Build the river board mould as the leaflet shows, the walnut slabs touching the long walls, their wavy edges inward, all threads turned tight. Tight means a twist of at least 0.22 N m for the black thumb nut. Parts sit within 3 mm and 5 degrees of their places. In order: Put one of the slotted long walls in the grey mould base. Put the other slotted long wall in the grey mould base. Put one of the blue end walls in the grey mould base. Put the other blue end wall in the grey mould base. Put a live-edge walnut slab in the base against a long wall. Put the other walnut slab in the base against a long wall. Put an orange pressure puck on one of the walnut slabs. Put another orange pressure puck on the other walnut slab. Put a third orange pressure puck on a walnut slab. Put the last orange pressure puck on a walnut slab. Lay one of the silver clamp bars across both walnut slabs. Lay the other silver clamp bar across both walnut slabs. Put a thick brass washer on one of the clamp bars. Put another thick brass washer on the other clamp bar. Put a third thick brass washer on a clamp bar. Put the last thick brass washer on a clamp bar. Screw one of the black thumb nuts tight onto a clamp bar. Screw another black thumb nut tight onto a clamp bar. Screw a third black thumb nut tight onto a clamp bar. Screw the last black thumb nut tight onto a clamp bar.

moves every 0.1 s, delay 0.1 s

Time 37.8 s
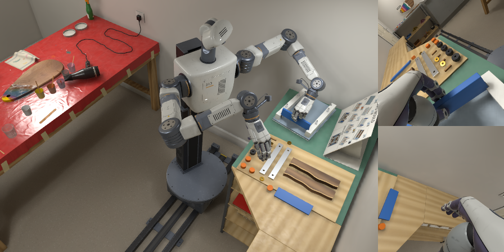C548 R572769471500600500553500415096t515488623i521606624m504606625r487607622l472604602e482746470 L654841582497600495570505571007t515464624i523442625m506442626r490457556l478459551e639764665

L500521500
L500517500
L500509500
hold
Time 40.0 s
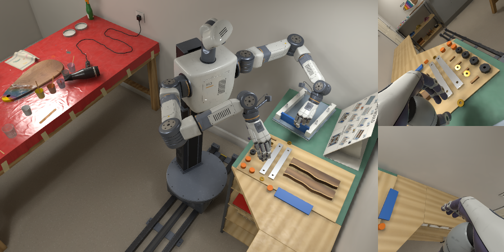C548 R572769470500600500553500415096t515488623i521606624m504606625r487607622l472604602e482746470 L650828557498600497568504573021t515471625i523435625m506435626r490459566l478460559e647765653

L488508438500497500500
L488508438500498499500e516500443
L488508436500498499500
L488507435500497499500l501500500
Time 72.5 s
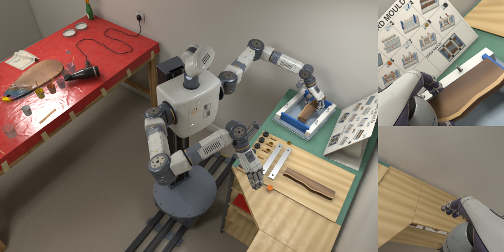C548 R562784446500600500561500420096t515488623i521606624m504606625r487607622l472604602e473762436 L682839603500600500427500568048t515486624i523423625m506423625r490458556l478458551e594778659

hold
hold
L500502499501501500500
L500506499501503500500
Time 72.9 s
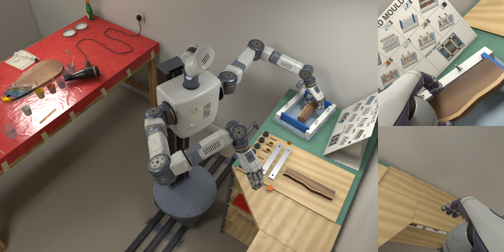C548 R562784446500600500561500420096t515488623i521606624m504606625r487607622l472604602e473762436 L682839603500600500427500569048t515486624i523423625m506423625r490458556l478458551e594778659

L500513499
L500518500
L499524500
L500527500
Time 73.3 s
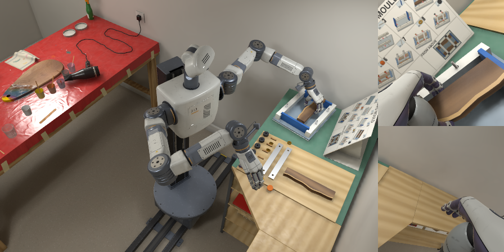C548 R562784446500600500561500420096t515488623i521606624m504606625r487607622l472604602e473762436 L682844602500600501429499571048t515486624i523423625m506423625r490458556l478458551e596778658

L500523500
L500515500501500499500
L500507500
hold
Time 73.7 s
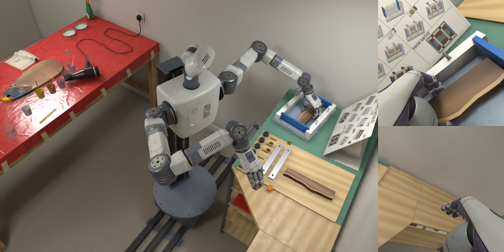C548 R562784446500600500561500420096t515488623i521606624m504606625r487607622l472604602e473762436 L682853602500600501429499571048t515486624i523423625m506423625r490458556l478458551e597779656

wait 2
Lt500483497i500507499m500508498
Lt500494500i500502500m500503500
Lt500501500i500499500m500499500
L499499500499500500500t500503500i500497500m500497500
L498498501496500497500t500505500i500495500m500495500
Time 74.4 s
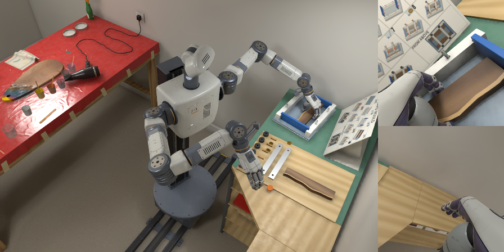C548 R562784446500600500561500420096t515488623i521606624m504606625r487607622l472604602e473762436 L682854602501600501429499571051t515488625i523422625m506422626r490458556l478458551e598779656

L497496502493500493500t500507500i500492500m500491500r500500503l500501502
L496494503489499489500t500504500i500494500m500494500r500501504l501502505
L495493504486499486500t500501500i500497500r500502507l500501504e468526517
L495493505484499484500t500499500r500500504e463538516
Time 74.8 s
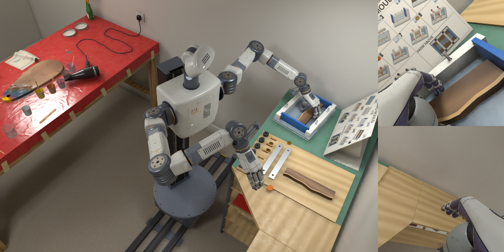C548 R562784446500600500561500420096t515488623i521606624m504606625r487607622l472604602e473762436 L681852602510599492429513570065t515494625i524414625m506414626r490458559l478460554e592781660

L496494503484499484500r500500503l500500502e465547510
L504496497487499487500r500500502
L511497490490500491500r500500502
L515498488495500495500r500500502l500500502
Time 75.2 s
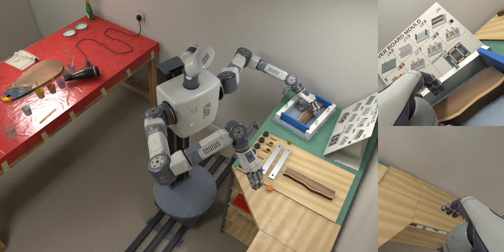C548 R562784446500600500561500420096t515488623i521606624m504606625r487607622l472604602e473762436 L681849603531591472434541563065t515493625i524413625m506414626r490459563l478460557e579798664

L514499490t500499500
L512500492r500501501l501500501
L510499493r500501501l501500501
L507500496l501501501
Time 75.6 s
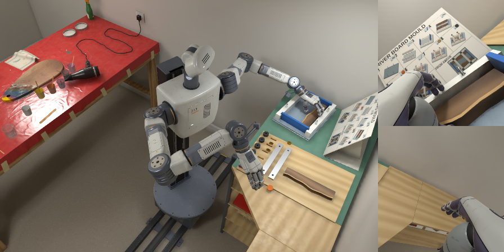C548 R562784446500600500561500420096t515488623i521606624m504606625r487607622l472604602e473762436 L687849598535588468436547561065t515493625i524413625m506414626r490459565l478460559e583802661

Lt500499500
hold
Lt500498500
hold
L499500501
L498498501
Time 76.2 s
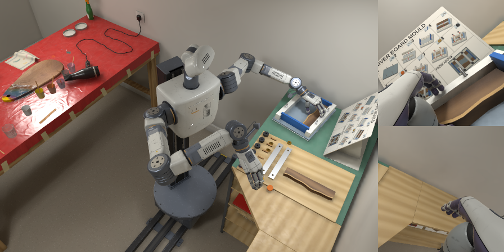C548 R562784446500600500561500420096t515488623i521606624m504606625r487607622l472604602e473762436 L689849597535588468436547561065t515493624i524413625m506414626r490460566l479461560e585802660

L498490500
L497480495501502500500
L494469482503506500500t500501500
L490465467506510499500
